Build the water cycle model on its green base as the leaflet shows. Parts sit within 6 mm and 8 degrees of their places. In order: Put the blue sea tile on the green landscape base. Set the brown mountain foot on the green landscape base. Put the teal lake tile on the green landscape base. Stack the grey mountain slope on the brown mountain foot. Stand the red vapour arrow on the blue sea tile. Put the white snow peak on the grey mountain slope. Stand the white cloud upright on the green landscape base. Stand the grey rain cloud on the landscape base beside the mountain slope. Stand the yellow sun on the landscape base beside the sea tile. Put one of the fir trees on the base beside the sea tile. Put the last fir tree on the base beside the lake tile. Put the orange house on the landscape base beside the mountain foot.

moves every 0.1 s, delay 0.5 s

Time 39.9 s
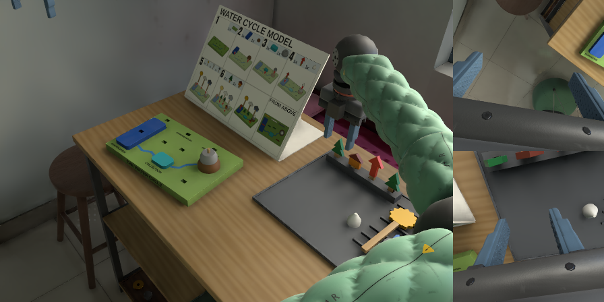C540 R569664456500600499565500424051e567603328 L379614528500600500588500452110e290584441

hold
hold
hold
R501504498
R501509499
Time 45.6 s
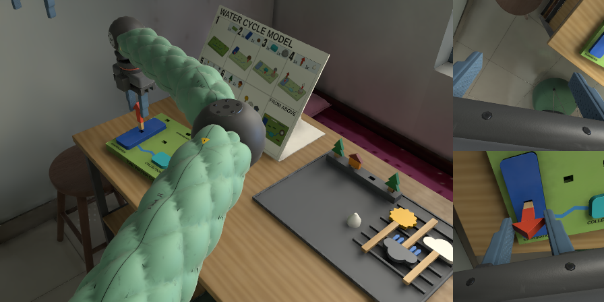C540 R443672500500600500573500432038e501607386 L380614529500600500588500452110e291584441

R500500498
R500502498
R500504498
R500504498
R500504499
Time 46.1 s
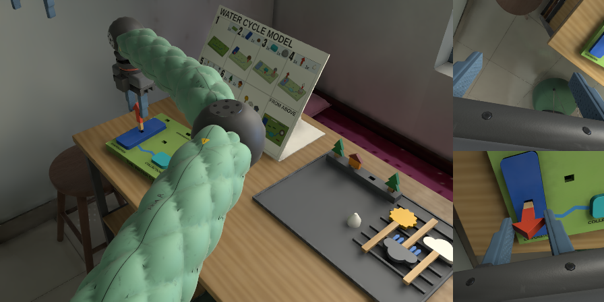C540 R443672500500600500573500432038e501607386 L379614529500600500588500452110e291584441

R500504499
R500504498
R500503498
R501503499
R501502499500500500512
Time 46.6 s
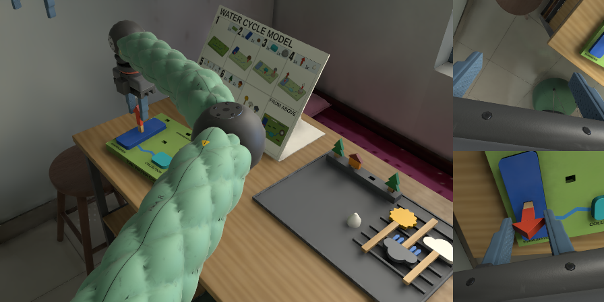C540 R443674500500600500573500432038e501608386 L379614528500600500588500452110e291584441

R500501498
R500500498
hold
hold
hold
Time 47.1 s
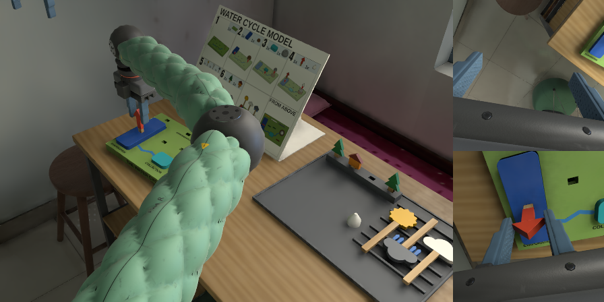C540 R443677500500600500573500432038e500609386 L379614528500600500588500452110e291584441

hold
hold
hold
hold
hold
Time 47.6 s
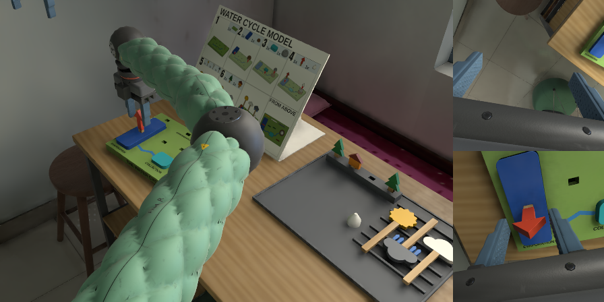C540 R443678500500600500573500432050e500610386 L379614528500600500588500452110e291584441

hold
hold
hold
hold
hold
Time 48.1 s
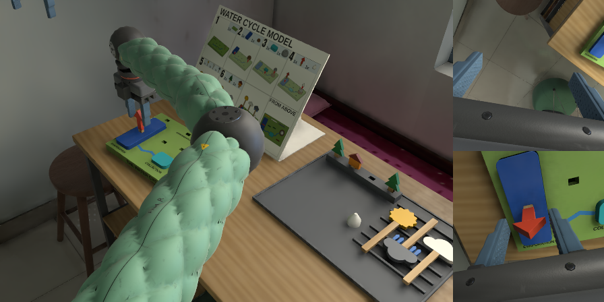C540 R443678500500600500573500432050e500610386 L379614528500600500588500452110e291584441

hold
hold
hold
R500490499
R502480498
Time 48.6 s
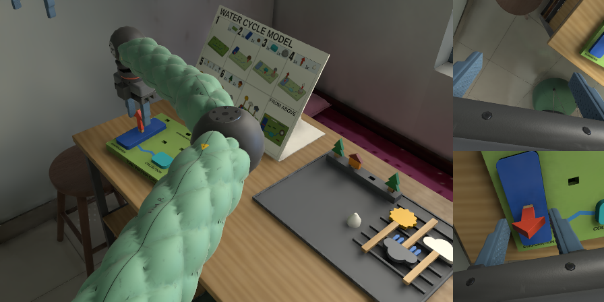C540 R443678500500600500573500432050e500610386 L379614528500600500588500452110e291584441

R507465495501499500500
R514456490500499500490
R525456484500498500500
R533463479500497500500
R542473476500496500500
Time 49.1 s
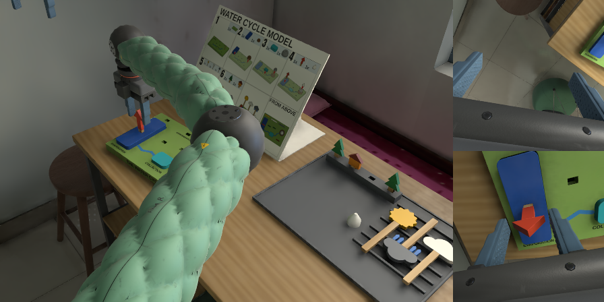C540 R443676500500600500573500432050e500609386 L379614529500600500588500452110e291584441

R545482474499496501500
R548490472499496501500
R550494470500496500500
R550498470500496500500
R549502470499496500500
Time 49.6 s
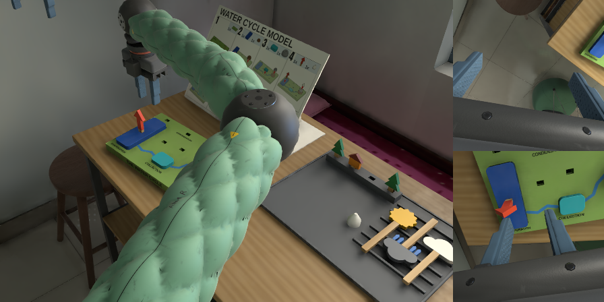C540 R454656493501600501575500434040e512599380 L380614528500600500588500452110e291584441

R549505471499496500500
R548506471500496500500
R549508471500496500500e529506473
R548509471500496500500
R549510471499496500500
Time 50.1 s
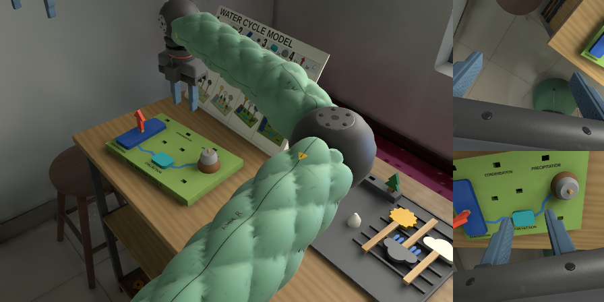C540 R479653478500600501580501440040e535597366 L379614528500600500588500452110e290584441

R547511472499496500500
R548512472500496500500
R547511472500496500500
R549511472500496500500
R547512472500496500500
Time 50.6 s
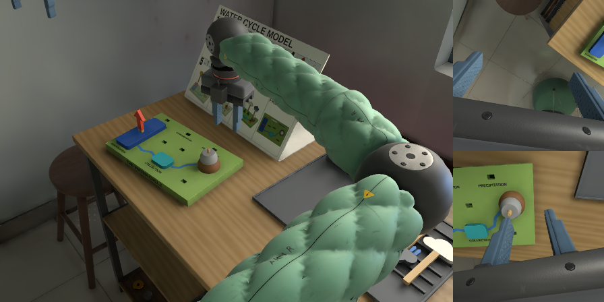C540 R504658463500600501584500446040e554598347 L380614528500600500588500452110e290584441

R547513472500496500500e516509473
R547513472500496500500e515507472
R546512472500496500500
R548514471499496500500
R547514473500496500500
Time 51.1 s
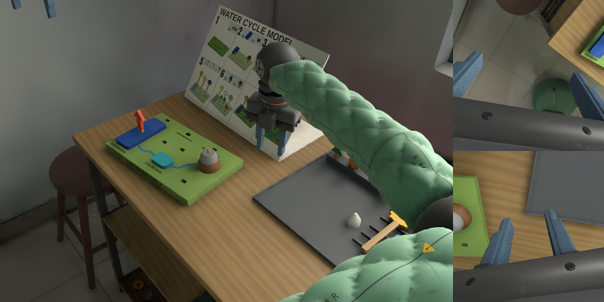C540 R528665448500600500588500453040e567602329 L380614528500600500588500452110e290584441

R547516473500496500500
R545518473500496500500
R541519475500497500500e506507483
R528516483500498499500e503506490
R516513490
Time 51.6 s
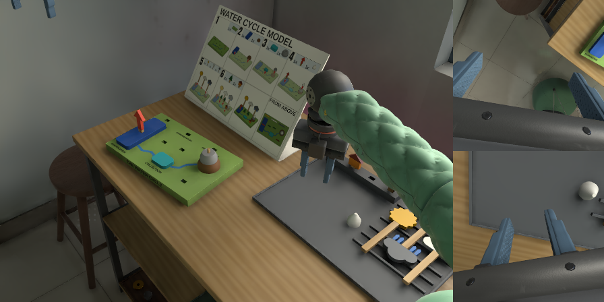C540 R552672434500600500591500460040e576606310 L379614528500600500588500452110e290584441

R506507496500499500500
hold
hold
hold
hold
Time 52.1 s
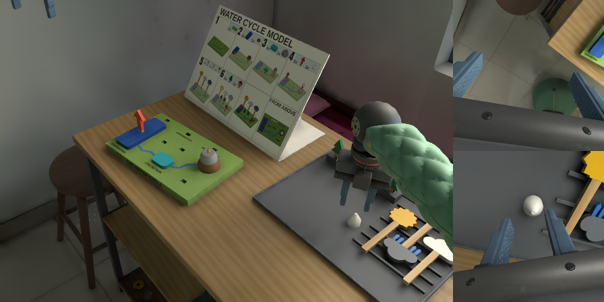C540 R572682422500600500594500465040e581609296 L380614528500600500588500452110e290585441

hold
hold
R499499499
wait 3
R500503499
R500509499
R500516499
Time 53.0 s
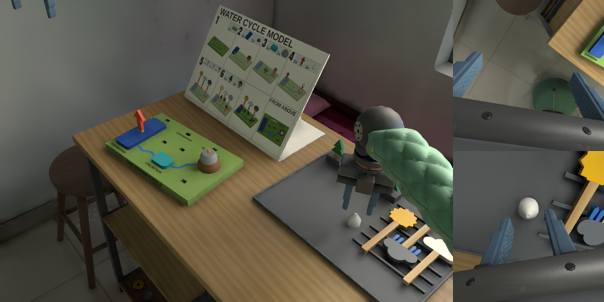C540 R573683422500600500594500465040e581610295 L380614528500600500588500452110e291585441

R501519499
R501518499
R500513499
hold
R500501498
R500499498
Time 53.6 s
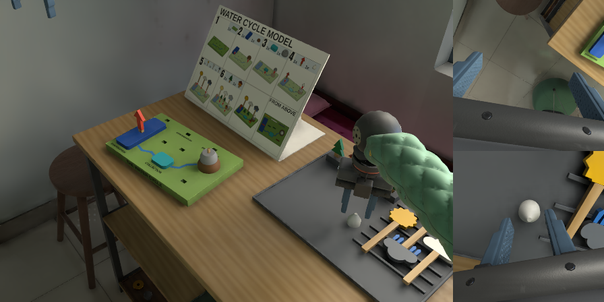C540 R572687422500600500594500465040e581612296 L379614528500600500588500452110e291585441

R500499499500500500480
hold
hold
hold
hold
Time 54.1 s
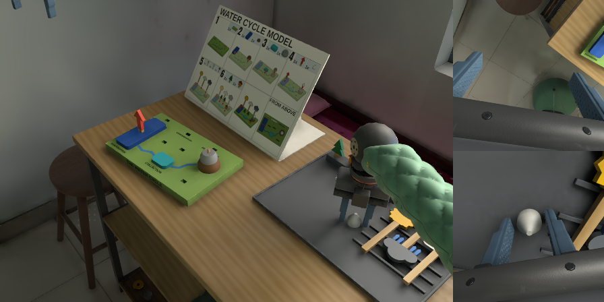C540 R573693422500600500594500465040e581614296 L380614528500600500588500452110e291585441

hold
R499495499
R496487500500501500500
R487480505500502500500
R472476513500504500500
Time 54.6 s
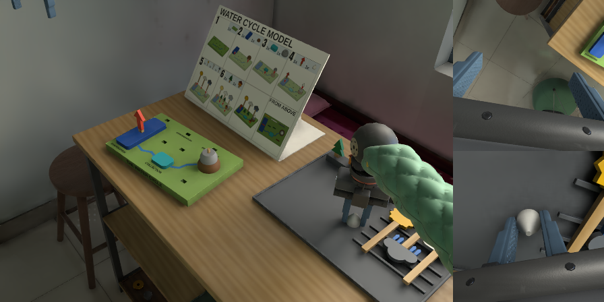C540 R573693422500600500594500465029e581614296 L380614528500600500588500452110e291585441

R460476520500505500500
R453478524500506500500e487493537 Le510501505
R451482524500507500500e485492539
R450483524500507500500e483495539
R451485523500506500500
R451486524500506500500
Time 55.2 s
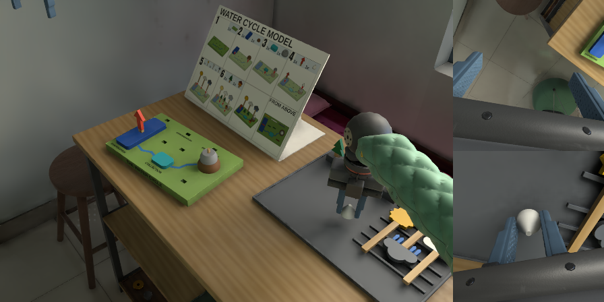C540 R567687424500600500593500462029e580612299 L380614528500600500588500452110e291585441

R452488523500507500500
R451488524501507501500
R450488525501506501500
R450489525501506500500e472499543
R449489525500507500500e469497543 Le509499504
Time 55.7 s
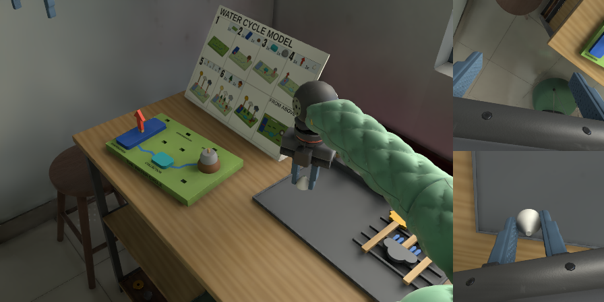C540 R542678438500600500588500452029e574608316 L379614529500600500588500452110e291585441

R451490523500507500500
R451494523500507500500
R453497522501506500500
R462502518501505500500
R477507510
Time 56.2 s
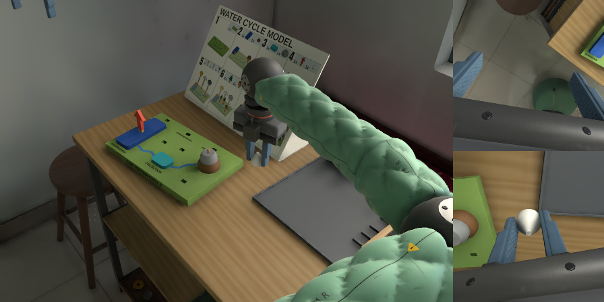C540 R516672452500600500581500442029e564606334 L379614529500600500588500452110e291585441

R491507504
R498504500
R500499499500501500500
hold
hold
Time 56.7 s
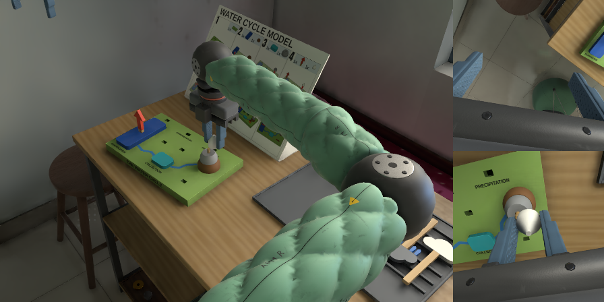C540 R492671465500600500574500433029e550605352 L379614529500600500588500452110e291584440

R501500499
R501501499
R501503499
R501503499
R501504499
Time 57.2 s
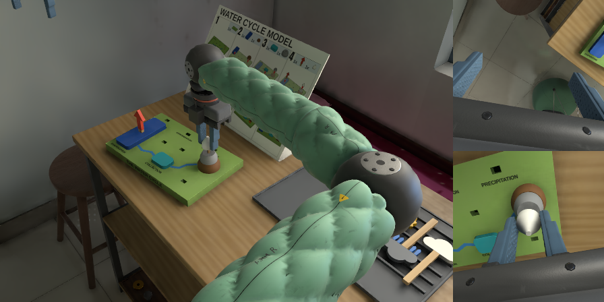C540 R490673466500600500573500432029e548606354 L380614528500600500588500452110e291584440

R500504499
R500505499
R500505499
R500503499
R500502499
